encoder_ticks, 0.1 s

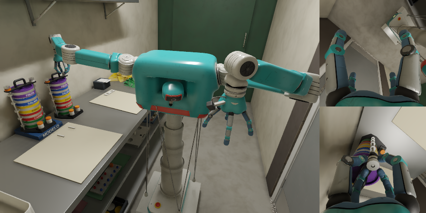R joints 72 86 109 57 -95 -100 162, -21 -818 295, 2 1 -100, 33 94 2, 33, tips 0 -23 123, 23 0 123, 0 23 122, -23 0 122. L joints 79 69 -48 110 -76 108 -28, 407 278 340, 0 0 -100, 0 -100 0, 126, tips 0 73 123, 73 0 123, 0 -73 123, -73 0 123. Torso joints 479. Base. Camera 959 226 696, -83 -28 -47, -32 95 0
2872,3026,3292,2700,964,915,3894,33,0,-23,123,23,0,123,0,23,122,-23,0,122,2952,2832,1497,3304,1189,3277,1728,126,0,73,123,73,0,123,0,-73,123,-73,0,123,479,0,0,2048

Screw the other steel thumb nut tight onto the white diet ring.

2874,3030,3287,2692,962,910,3767,34,0,-24,123,24,0,123,0,23,123,-24,0,123,2952,2832,1497,3304,1189,3277,1728,126,0,73,123,73,0,123,0,-73,123,-73,0,123,479,0,0,2048
